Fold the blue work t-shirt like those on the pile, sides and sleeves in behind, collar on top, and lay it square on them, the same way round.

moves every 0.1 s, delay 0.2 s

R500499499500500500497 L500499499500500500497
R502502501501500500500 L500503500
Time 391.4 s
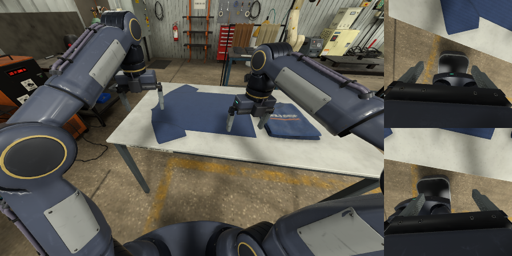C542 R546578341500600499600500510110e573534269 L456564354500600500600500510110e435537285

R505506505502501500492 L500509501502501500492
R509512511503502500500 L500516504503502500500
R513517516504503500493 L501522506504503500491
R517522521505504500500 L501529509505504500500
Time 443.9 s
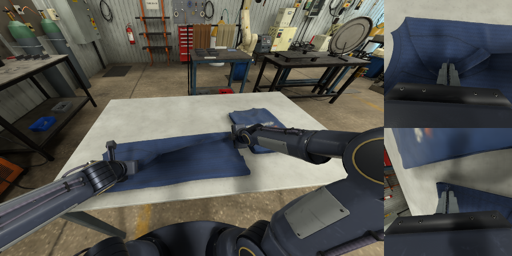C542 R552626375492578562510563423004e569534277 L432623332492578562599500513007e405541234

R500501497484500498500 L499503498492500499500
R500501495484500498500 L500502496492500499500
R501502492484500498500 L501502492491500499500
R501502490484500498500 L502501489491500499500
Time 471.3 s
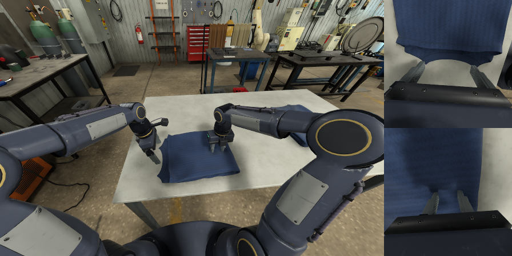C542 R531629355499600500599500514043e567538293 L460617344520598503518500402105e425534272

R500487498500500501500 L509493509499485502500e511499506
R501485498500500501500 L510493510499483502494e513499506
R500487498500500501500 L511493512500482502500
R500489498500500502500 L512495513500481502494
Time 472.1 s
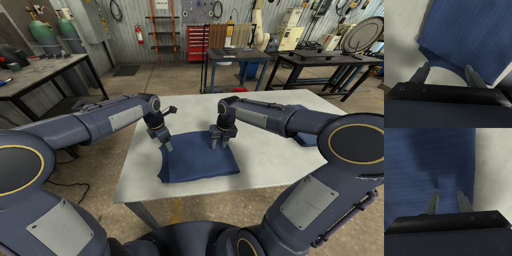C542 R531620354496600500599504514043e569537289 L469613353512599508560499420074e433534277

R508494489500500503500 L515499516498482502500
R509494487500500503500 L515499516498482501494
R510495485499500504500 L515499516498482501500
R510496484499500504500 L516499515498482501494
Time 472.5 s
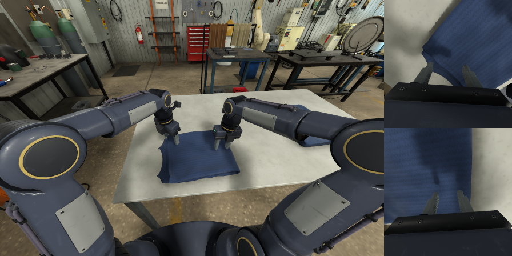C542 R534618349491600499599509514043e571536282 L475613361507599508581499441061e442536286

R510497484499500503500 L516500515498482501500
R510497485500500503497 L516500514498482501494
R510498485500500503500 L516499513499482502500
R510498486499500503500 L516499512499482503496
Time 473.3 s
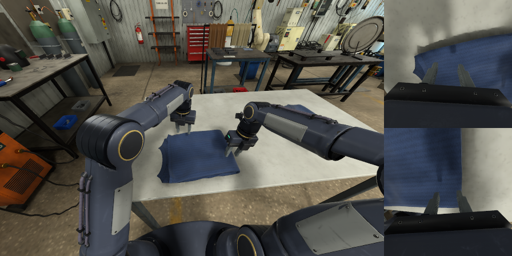C542 R542616338481598498597519513039e574534269 L489613373495600503599505487041e459544298

R509501487500500503500 L516503508499487510500
R507502488500500503497 L514504506499489508500
R505502491 L511503503499492506500
R504501493500500501500 L507502502499494505500
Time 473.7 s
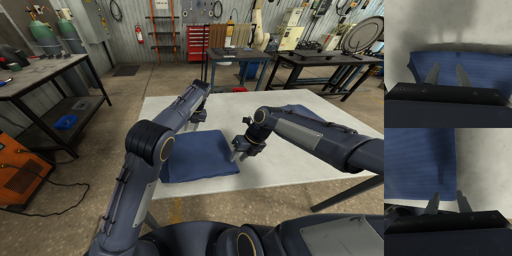C542 R547617332475597497596525513036e574534261 L497614377479598499597522508037e476558307

hold
L500500500
hold
hold
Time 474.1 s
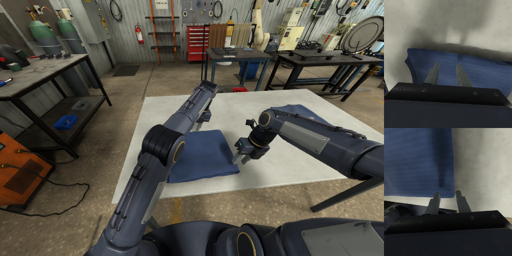C542 R548618330474597497596526513036e574534259 L499615378474597496596526513037e479563310

hold
hold
L498499498
R498499499
L498499499
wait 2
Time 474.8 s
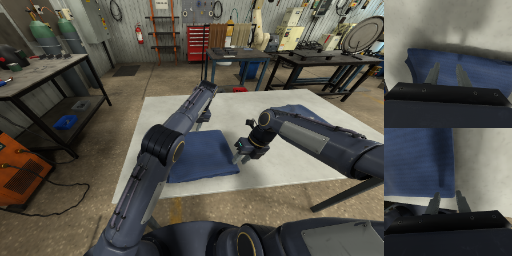C542 R548618330474597497596526513036e574534259 L499615378474597496596526513037e479563310

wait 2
R498500499 B500499500
R496500498 B500497500
R495499498 B500496500
R494499498 B500494500
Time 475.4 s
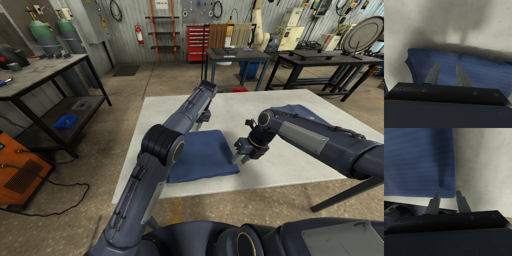C542 R547618330474597497596526513036e574534259 L499615378474597496596526513037e479563310

R492499498 B500493500
R491499498 B500492500
R489499498 B500490500
R488500498 B501489500
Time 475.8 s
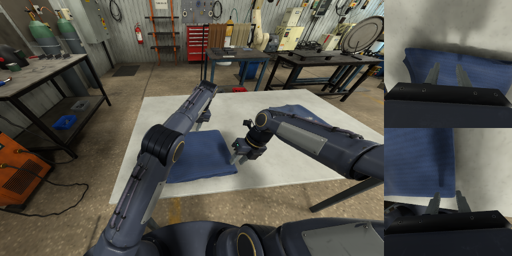C542 R545618330474597497596526513036e574534259 L499615378474597496596526513037e479563310

R488500498 B501488500
R487499498 L499499499 B500487500
R485499497 B500486500
R485499497 B500485500
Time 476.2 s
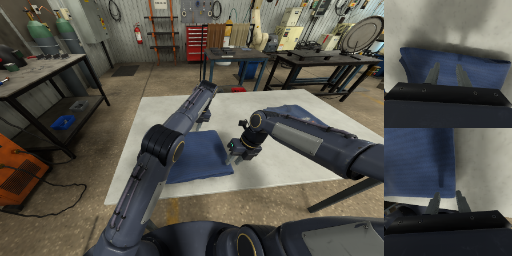C542 R539618329475597497596526513036e575534260 L499615378474597496596526513037e479563310

R484499497 B500485500
R484499497 B500484500
R483499497 B501484500
R482499497 B501483500
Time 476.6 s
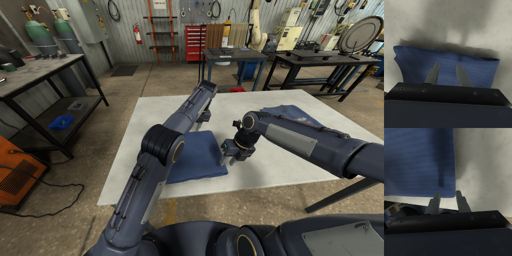C542 R533618328475597497596526513036e575534262 L499615378474597496596526513037e479563310

R483500497 B500483500
R483499496 B500483500
R483499497 B500483500
R483499498 B501483500
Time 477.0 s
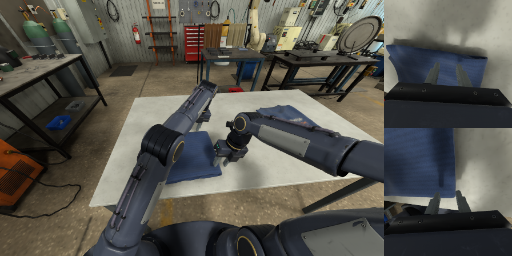C542 R526618328475597497596526513036e574534263 L499615378474597496596526513037e478563310

R483499497 B501483500
R484500497 B500484500
R484499497 B500485500
R484499497 B500485500
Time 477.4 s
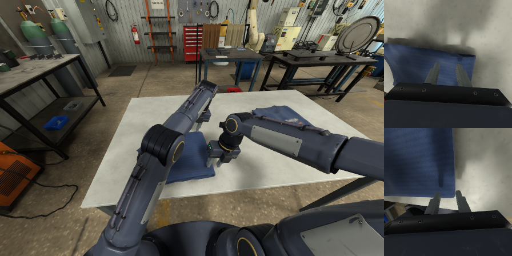C542 R519618327475597497596526513036e573534266 L499615378474597496596526513037e478563310

R486500498 B500486500
R486500497 B500487500
R487499497 B501487500
R489499498 B501489500
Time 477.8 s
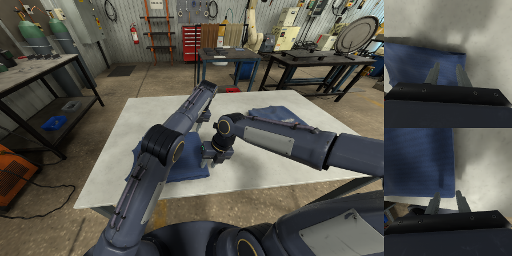C542 R513618326475597497596525513036e573534270 L499615378474597496596526513037e479563310

R490499498 B500490501
R490499498 B500492500
R492499498 B500492500
R494500499 B500494500
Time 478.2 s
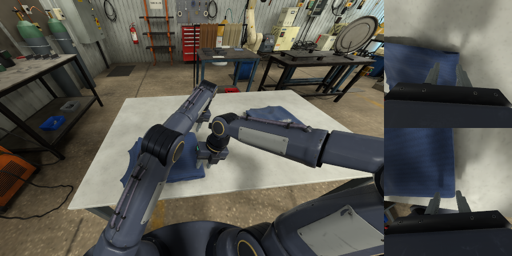C542 R508618325475597497596525513036e572534272 L499615378474597497596526513037e479563310

R495499498 B500495500
R496499498500501500500
R498499499 B500498500
R498500499500500500500
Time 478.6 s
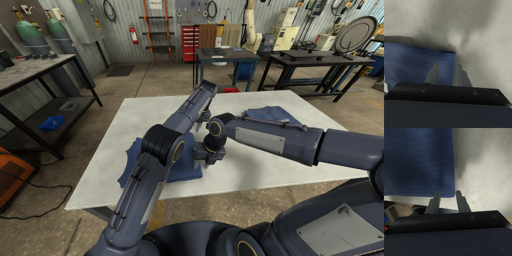C542 R507617325475597497596526513036e572534273 L499615378474597496596526513037e479563310

hold
hold
hold
hold
R501505499 L500507498
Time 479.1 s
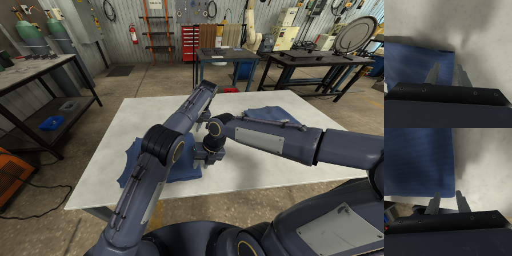C542 R506618325474597497596526513036e572534273 L499615378474597496596526513037e479563310

R502511499 L501515498
R502515499 L501519499
R501515500 L500518499
R500514499 L499517499
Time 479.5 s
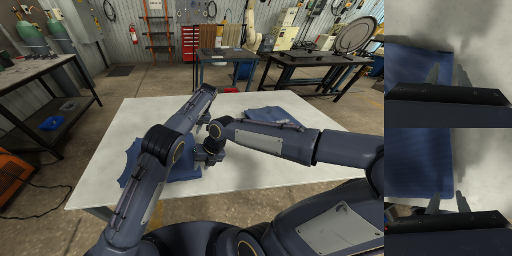C542 R507622325474597497596526513036e571534275 L499620378474597496596526513037e479563310

R498512498 L499515499
R497510499 L498511499
R498507499 L497508499
R499504499 L498504499
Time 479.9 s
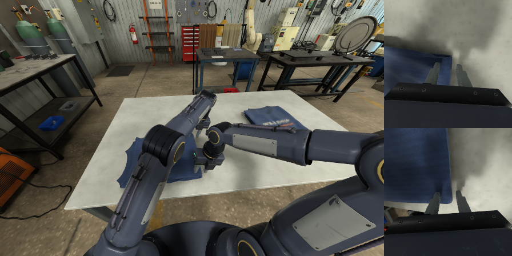C542 R507627325474597497596526513036e571534278 L499627378474597496596526512037e480563310

R499502499500500500495 L499502499500500500494
R498500499 L498500499
R497499499500500500490 L497500499500500500489
R496499499 L496499499
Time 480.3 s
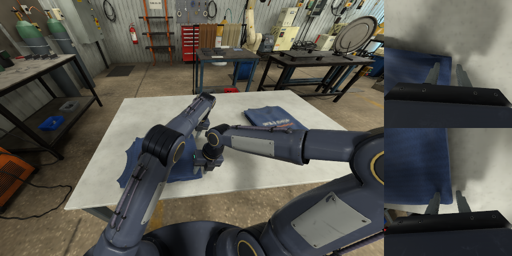C542 R506629325474597497596526513036e570535279 L499629378474597496596526512037e480563310

R496499499500500500492 L497499498501500500495
R497499499 L497499498
R497499499500500500494 L497499499500500500493
R497500499 L496500499
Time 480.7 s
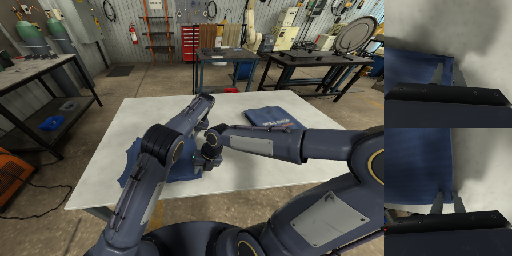C542 R505628325474597496596526513021e570535279 L498628377474597497596526513022e479562309

R496500499500500500492 L496500499500500499492
R496499499500500500492 L496499499500500499492
R497500499
L498501499
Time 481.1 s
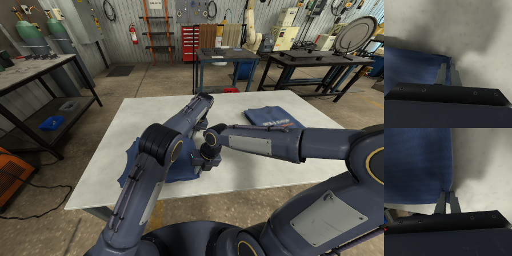C542 R504628325474597497596526513009e570535280 L496628377475597497596526513008e478561309

hold
R499501498
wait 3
R499499499 L499499499
R499494499e500494501 L499494499e501494500
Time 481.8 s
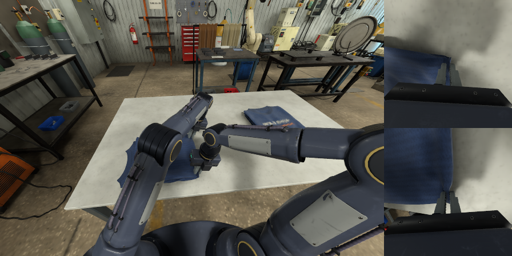C542 R504628325474597497596526512008e569535280 L496628377475597497596525513008e478561309

R499487499e500486502 L499487499e501486500
R500480498e500480501 L499480499e500480500
R500474498e500478498 L499474499e500478500
R499473499e500478498 L499472499e500479500
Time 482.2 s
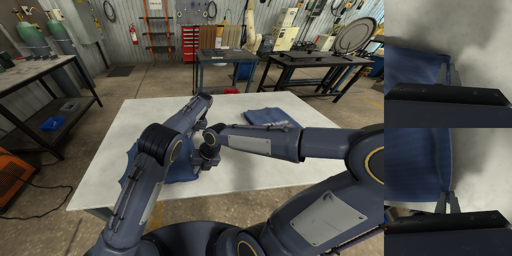C542 R504628325474597496596526512008e570535280 L496628377475597496596526513007e478561309

R499476499e500479500 L500476499e500480501
R499479499e500479501 L500479499e500480501
R500479499e500479501 L500479499e500480501
R500480499e500479501 L499479499e500480501
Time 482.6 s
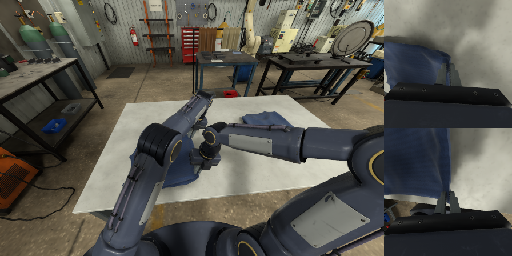C542 R503627325474597496596526512008e570534279 L496627377475597497596525513007e478561308

R500479499e500479501 L499479499e500480501
R499479499e499479501 L499479499e500480501
R499479499e500480501 L500479499e500480501
R499478499e500479501 L499478499e500480501
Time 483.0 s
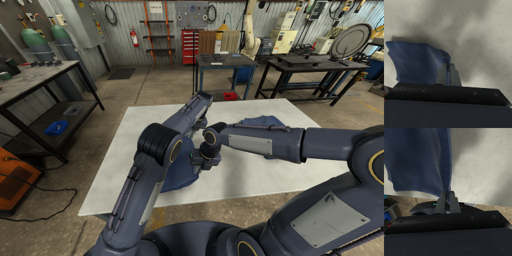C542 R504627325474597496596526513008e570536279 L496627377475597496596526513007e478562309

R500481499e499479502 L499480499e500480501
R499487499e498482504 L499487499e501483501
Re499491504 Le501492501
hold
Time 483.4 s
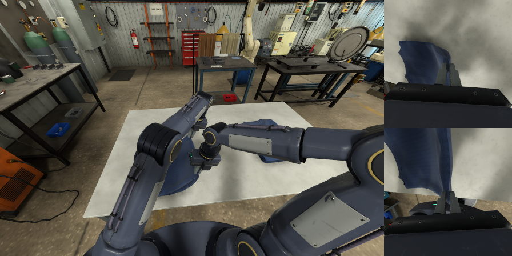C542 R504628325474597496596526513008e569535280 L496628377475597496596525513007e478561309

hold
hold
hold
hold
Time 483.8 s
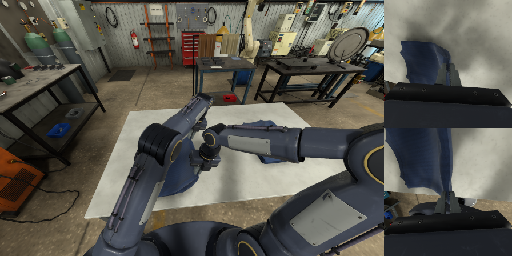C542 R503628325474597496596526512008e569535280 L496629377475597496596526513007e478561309

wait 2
R498496499501499499500 L497495498501499500500
R495493498501498498500 L495492498501499499500
R491488497501498497500 L491487497501499497500
R488484497501499495500 L487484497500499496500
R485480497501499494500 L483479496501499494500
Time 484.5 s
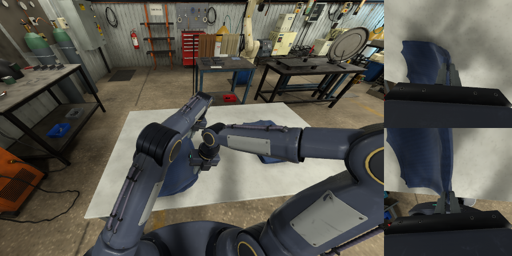C542 R502627324476597497596524515008e569534280 L495626377476597497596524514007e476558307

R484477496501499493500 L482477496501498493500
R484474496501498493500 L479474496501497492500
R484473496501497492500 L478473496501497492500
R484472497502496492500 L477471496502496492500
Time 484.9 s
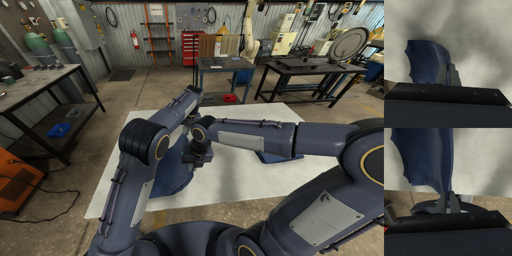C542 R497619324484599498597516516008e566534282 L489619376483599498597517516007e470553305

R485471497502495491500 L478470495502496492500
R487471498502495491500 L478470495502495492500
R489471499502494491500 L479470496502494491500
R492471499502494491500 L480471496502494491500
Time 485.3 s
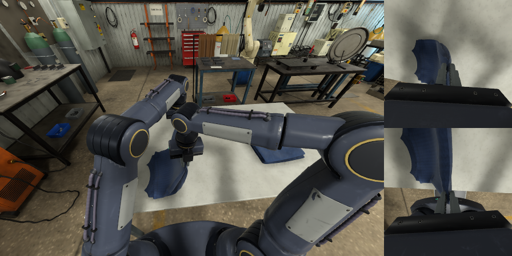C542 R491607323496600500598504522008e561534285 L480607375495600499598505521007e459546300

R493469499503493491500 L480468496503493491500
R495470500503492491500 L481469496503492491500
R498470502503490491500 L481469496503490491500
R501472505503489492500 L482472496503489492500
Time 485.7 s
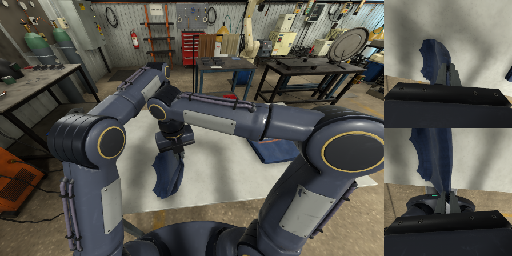C542 R487595323509600503595491530008e553534289 L471595373509600503595491530006e450541295

R502473506504488493500 L482473496503488493500
R503475507504488493500 L483476497503488494500
R504477508504488494500 L484477497504488495500
R504479509504487494500 L485478497504487495500
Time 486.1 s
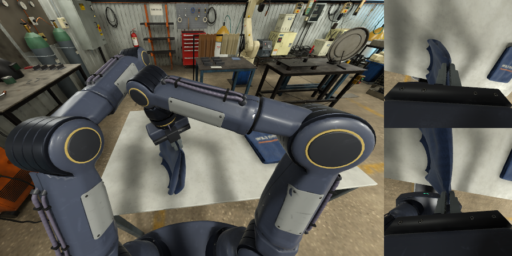C542 R487583325519598510587478544007e548534290 L463583372520598510587478544006e443538289

R505480510504487495500 L486479496504487495500
R505482511504487495500 L486481496504487495500
R505483512504488495500 L488482496504487495500
R505484512505488495500 L489484496505488495500
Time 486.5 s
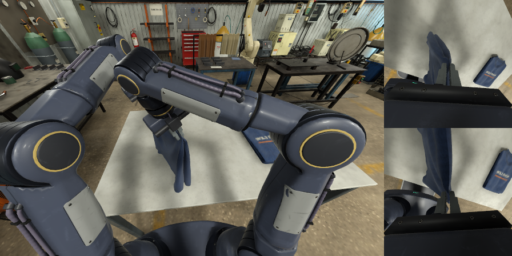C542 R489573330525595521573468560007e546534291 L455573371525595521574468560006e437535282

R506485513506487495500 L490486496505488496500
R507487514506487495500 L491487497505487496500
R507489516506488495500 L493488498506487496500
R507490519506488496500 L494490500506488496500
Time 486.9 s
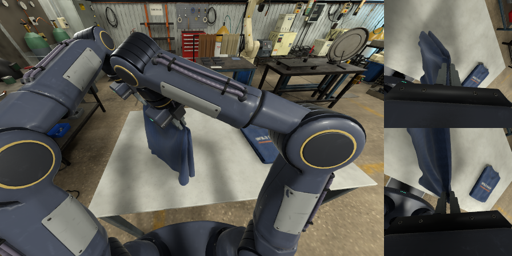C542 R491566336527591532558458570007e546534290 L451566370526591532559459569006e434533275

R508490521506488496500 L495491502506488496500
R508491523507487496500 L497491504507488496500
R509492525507487497500 L497491505507487497500
R508492527507488497500 L499491506506488497495
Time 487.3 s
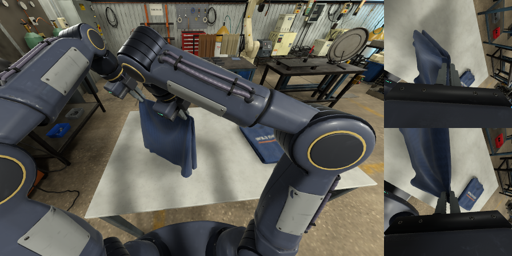C542 R493563343526587543545450574007e548534290 L448563371525587542545451574006e432532270

R508492530507488497500 L500492508507488497500
R507493531507488498500 L500493510507488498500
R508493533507488498500 L501493512508487498500
R508493535508488498500 L502494514508488498500
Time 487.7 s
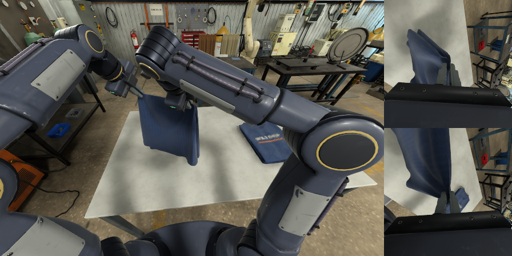C542 R497560357520580556526440576007e553534290 L447560374520580556527440576006e431532265

R507494536508488498500 L502494515508489498500
R506495536509489499500e510503507 L502495517508489499500
R505496536508490500500 L502496519508490499500
R504498537509491499500 L503497522508491499500
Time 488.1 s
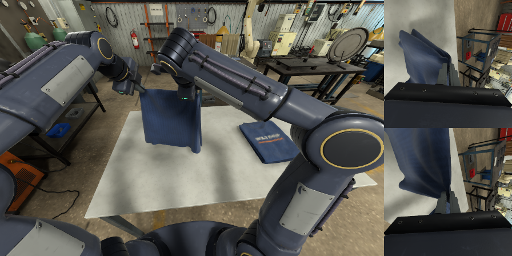C542 R500557373511573567511432572007e557535291 L448557381511573568512432572004e433531265

R503499537509493499500 L503498524508492500500
R502499536508494500500 L502499524509494500500
R502498537508494501500 L502499526509494500500
R502498537508494500500 L501499527508494500500
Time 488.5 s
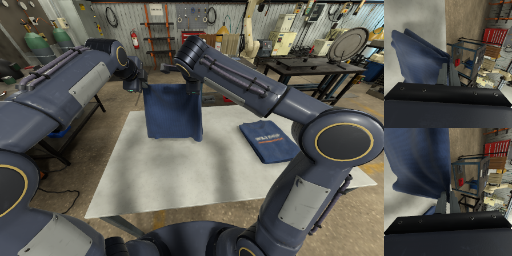C542 R501557387504565576503424565007e558537294 L448557390503566575503425566004e437531269

R502499536508495500500 L502499527507495500500
R501499536508496501500 L501499528507496500500
R501499536507496501500 L501499529508496500500
R501499537507496500500 L501499530507496500500
